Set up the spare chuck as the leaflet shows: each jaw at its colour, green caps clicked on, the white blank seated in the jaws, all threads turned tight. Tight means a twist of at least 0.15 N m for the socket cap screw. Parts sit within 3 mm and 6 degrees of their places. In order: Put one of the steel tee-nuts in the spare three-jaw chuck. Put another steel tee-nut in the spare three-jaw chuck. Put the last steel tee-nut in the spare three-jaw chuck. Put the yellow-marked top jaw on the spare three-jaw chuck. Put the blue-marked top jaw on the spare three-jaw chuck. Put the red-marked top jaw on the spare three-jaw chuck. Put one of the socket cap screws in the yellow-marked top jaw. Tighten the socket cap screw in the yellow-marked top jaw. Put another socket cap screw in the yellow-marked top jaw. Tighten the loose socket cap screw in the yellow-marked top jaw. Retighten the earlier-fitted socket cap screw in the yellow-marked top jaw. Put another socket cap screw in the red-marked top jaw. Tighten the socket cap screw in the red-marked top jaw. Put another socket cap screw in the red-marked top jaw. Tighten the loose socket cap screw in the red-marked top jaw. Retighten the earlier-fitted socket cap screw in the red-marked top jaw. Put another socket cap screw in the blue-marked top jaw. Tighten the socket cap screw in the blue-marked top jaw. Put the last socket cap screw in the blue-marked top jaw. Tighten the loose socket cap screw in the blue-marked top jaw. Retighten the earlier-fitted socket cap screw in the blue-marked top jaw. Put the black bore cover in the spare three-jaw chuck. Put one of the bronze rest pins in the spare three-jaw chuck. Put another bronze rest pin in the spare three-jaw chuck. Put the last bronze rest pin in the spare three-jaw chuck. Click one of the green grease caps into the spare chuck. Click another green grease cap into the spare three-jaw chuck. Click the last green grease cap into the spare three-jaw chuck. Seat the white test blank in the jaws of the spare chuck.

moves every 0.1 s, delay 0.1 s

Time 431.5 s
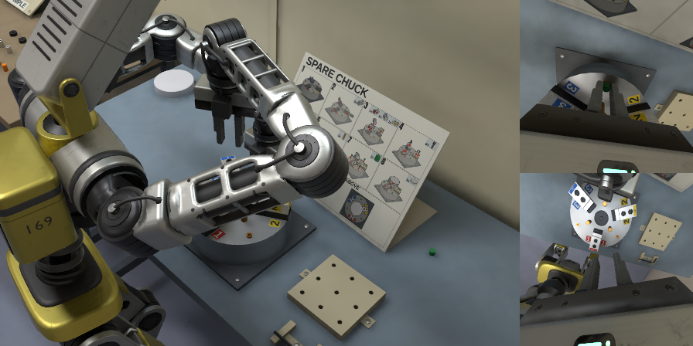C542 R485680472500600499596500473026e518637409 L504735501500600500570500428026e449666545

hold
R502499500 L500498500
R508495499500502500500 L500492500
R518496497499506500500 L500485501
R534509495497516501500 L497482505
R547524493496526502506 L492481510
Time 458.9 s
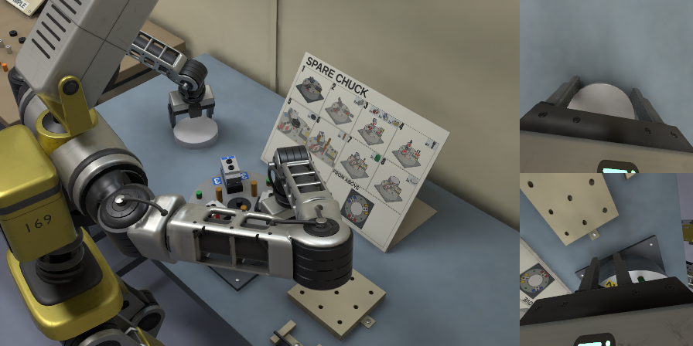C542 R514734455500600500413500451026e520659386 L452754582488593536594500533092e394671577

L513500462
L511501468
L508501476
L506500482
L505500487
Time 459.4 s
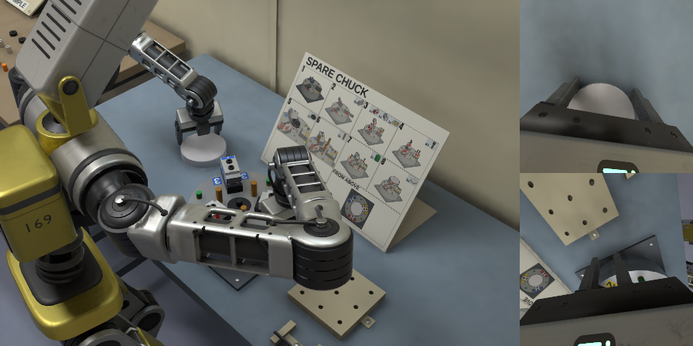C542 R514734455501600500413500451026e520659386 L458754565487593536594500533092e405673575

L503500493
hold
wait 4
L499501501
hold
hold
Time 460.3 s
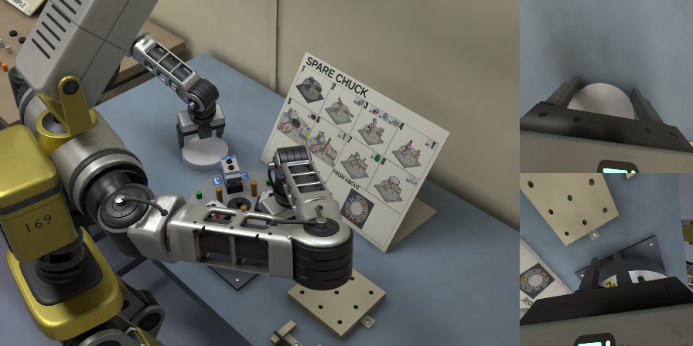C542 R514734455500600500413500451026e520659386 L459754562488593535594500533092e408674574

hold
L499497503
R500498501 L497493507
R498489505500502500500 L498485506
R496478512500505500500 L498479504500499500500
R491473529499515500500 L497479501500495500500
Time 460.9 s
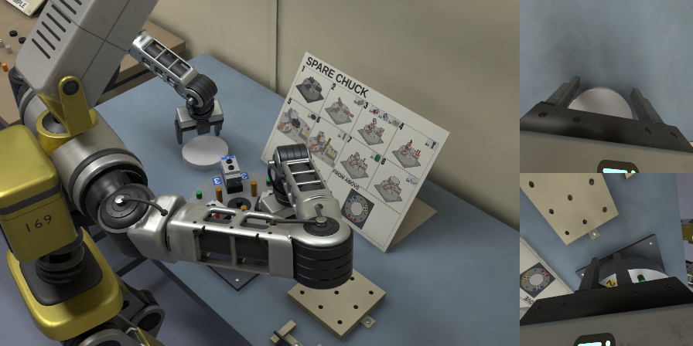C542 R514732456501600500412500452026e520659387 L458751564488593535594500533092e405672575

R486474544498527499540 L494483501499488500500
R483480551497535499540e506481559 L492490500498476499500e499495500
R483486550498540500540e500483559 L491495499499464499514
R484491547498542500540 L491497498499459499500
R485494544498542500500 L492498497498458498500
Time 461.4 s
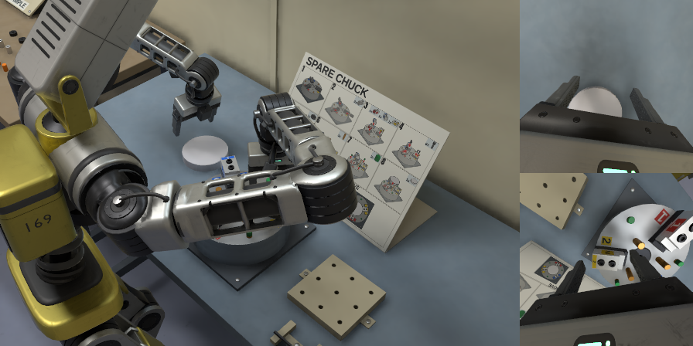C542 R506720478500600496400500502087e522650412 L454743564478593528577500564101e404669575

R485497542498542501500 L493498497499458498500
R486498541499542501500 L494499497499459498500
R486499540499542502500 L495499497499459498500
R486500540499541502500 L496499497500458498500e489499502
R486501541499541502500 L496499497500458498500
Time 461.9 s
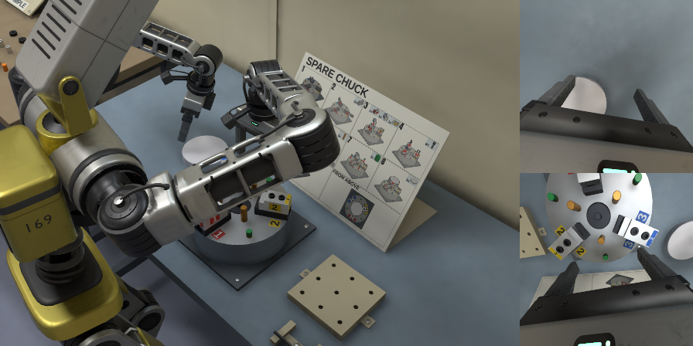C542 R498718501494600494431500573106e518648436 L451742563469595503509500600106e400672576

R486501542499542502500e482499534 L497498497501458498500
R485502544500542502500 L497499498501458498500
R485506545501541502500 L497499498501458498500
R487523540501541503500 L498499498501459498500
R489541533501539503500 L499499499502459498500
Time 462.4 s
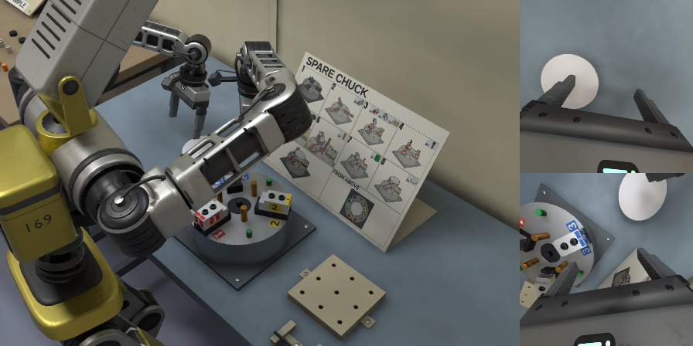C542 R490720525487599500503500600106e508650455 L449742561479596482435500576106e391672577

R487550527501531502500 L498499500502458499500
R482550522502522501500 L498499500502458500500
R479538517501512500500 L498499500502458500500e479495499
R481523513 L498499501502458500500
R488510507 L497498501502458500500
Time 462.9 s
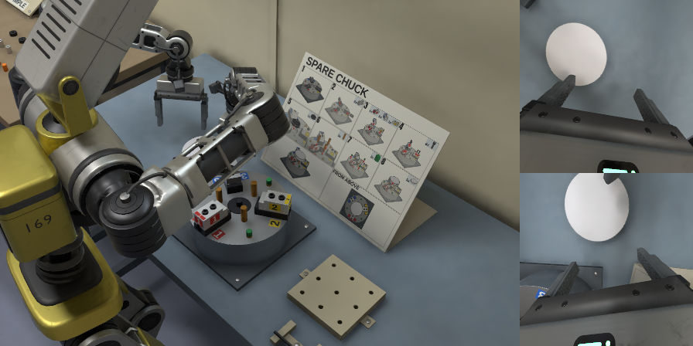C542 R481743539485599508551501586106e499664467 L448741561498597477400500507106e379671577

R496503502 L496498501502458501500
L496499502502458501500
L495499502502459501500
L493501499502462502500
L494505495501468502500
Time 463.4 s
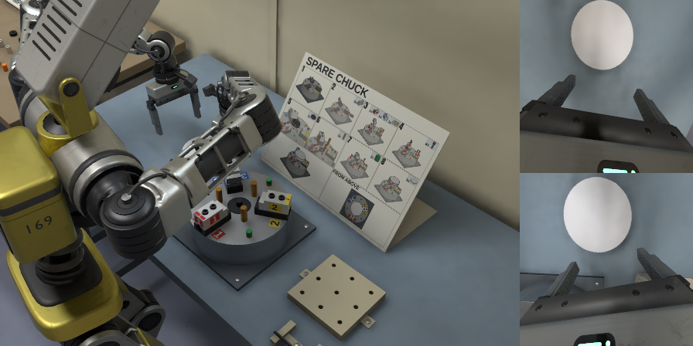C542 R478745541485599508551500586106e497666469 L446740562513598486425500434106e368671575

L505510491500481501500
L514513489
L512509493500499500500
L504503497
hold
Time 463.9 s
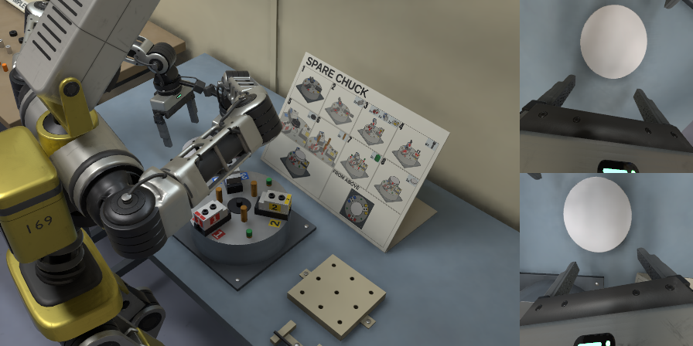C542 R478745541485599508551500586106e497666469 L449745558515598491449500414106e372672575

hold
R499508500501500500460 L501508500500500500460
R498515500 L501516500e507500501
R499517500500500501500 L500518500e505500501
R499514501 L500514501e505504500
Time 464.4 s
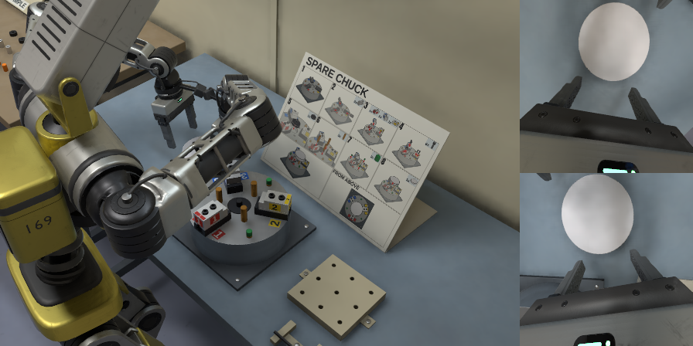C542 R478748541486599509551499586067e496667469 L449748558515598491449500414070e373673576

R499509500 L500509500
hold
R499501501 L501501499
R497502502 L503502498
R495502503 L505502497
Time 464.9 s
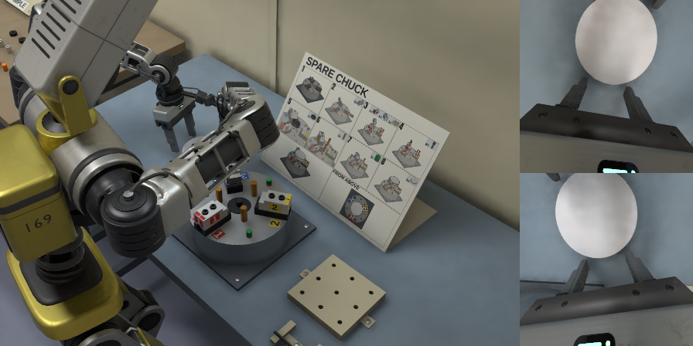C542 R477753541485598509551500586066e495670471 L449753558515598491449500414066e375674576

R495501503 L506501497
R495500503 L505500497
R493500504 L506500496
hold
hold
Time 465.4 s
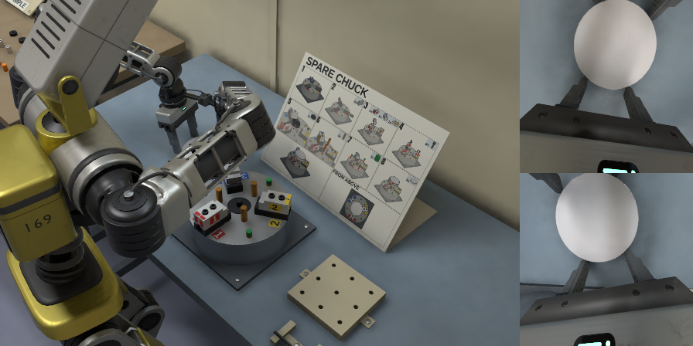C542 R476753542486599508551500586066e494671472 L451753557514599492449500414066e377674576

hold
R494490502 L506490495
R495479499e509487494 L508478492499501498500e500499500
R497468490502503502500e517477486 L511467485499503498500e505490501
R499462481502505502500 L513462477499504498500
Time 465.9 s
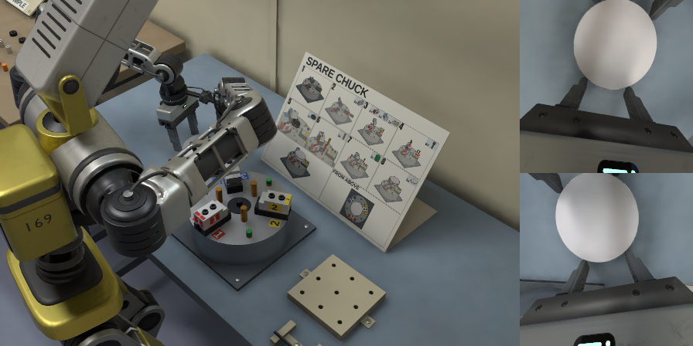C542 R477749541487599508551500586066e495668471 L451749556513599492449500414066e377674576

R500459477502506502500 L515459474499506498500
R500460475501508503500 L516459473498508498500
R500460474501509503500 L517460473498509497500
R501460474502510503500 L517461472499510497500
R501462472502510503500 L518462471499510498500
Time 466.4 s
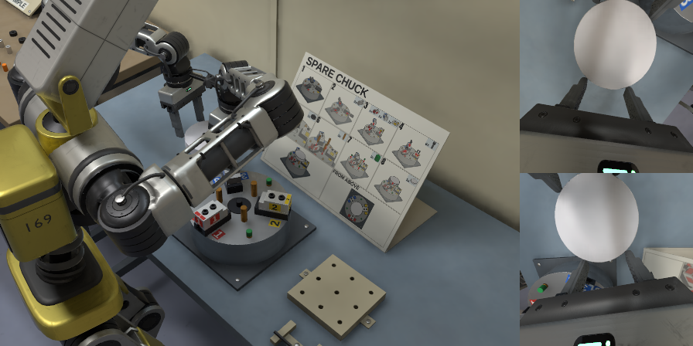C542 R481727525489599510562499578066e507646453 L457727544511599490438499422066e386666577

R501466470501511503500 L519466468498511498500
R503476465501511502500 L521476463498511498500e534485496
R505486461502511502500 L522487458498511497500
R507493459502511503500 L523494455498511497500
R507496458502511503500 L524497453498511498500
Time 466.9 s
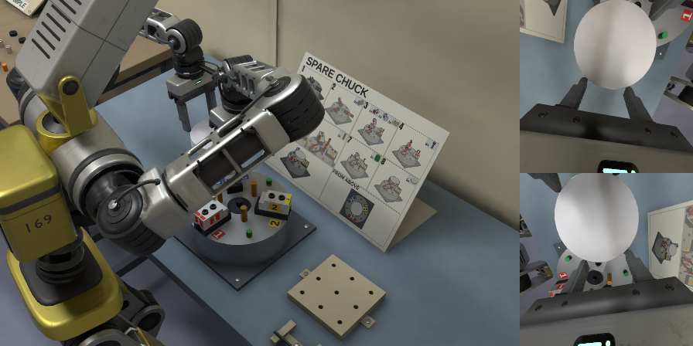C542 R485716507491599512575499566066e512636437 L465715529509599489425499434067e400660576

R508498459502510502500 L523499453498510498500
R509499459502509502500 L523499452498509497500e542493482
R509500460502507502500 L522500451497508497500e540476476
R509501462502506502500 L521501453497506498500e536464471
R506506473503504502500 L516506463497504498500e527466472
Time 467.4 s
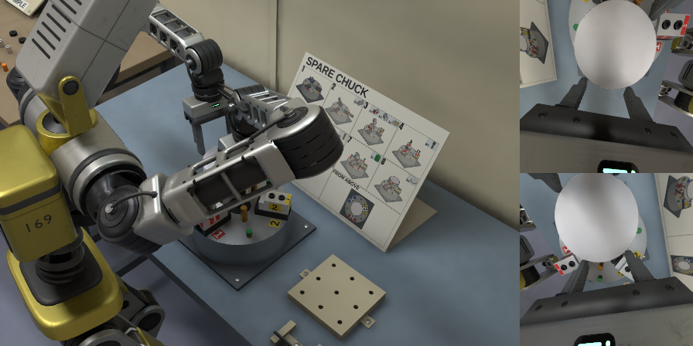C542 R492716482492599513585500553066e516633412 L476715507507599487415499448067e423655567

R502511486 L511511475e517477479
R499508498502501501500 L506508486497501497500e509491489
L504502491e503497496
R497498505 Le501499499
hold
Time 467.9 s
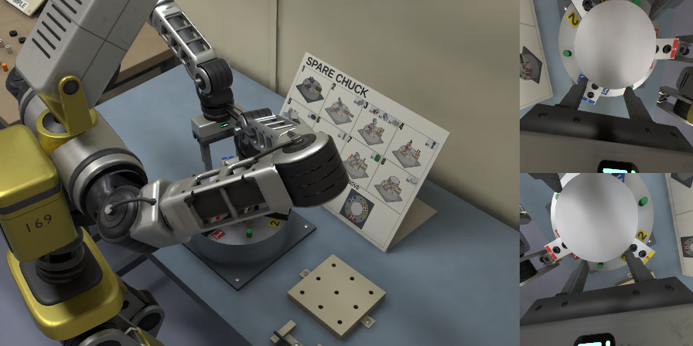C542 R494720472493599513587500549066e516635402 L480720498506599487413499451067e432644558

hold
hold
R497499506 L504499494
R498501506 L504500494
R498502506 L504501494
R497502506 L504502494
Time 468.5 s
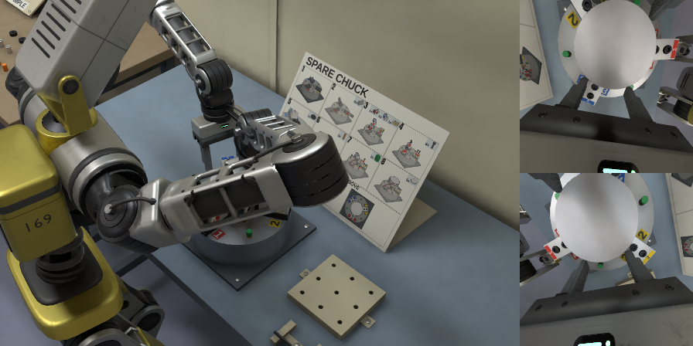C542 R495721472493599513587500549066e516635402 L480720498506599486413499451067e432644558

R497502506 L503503494
R497502506 L503503494e501496497
R497502506 L503502494498500498500e502496496
R497502506 L503501494e502500498
L503501494e501500499
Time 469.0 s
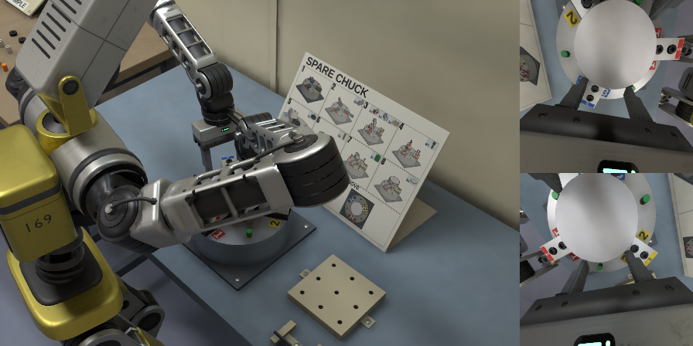C542 R495723472493599513587499549066e517636403 L480722498507599487413499451067e432644557

Le501501499
hold
hold
R499501503 L502499496
R500500501 L501499499
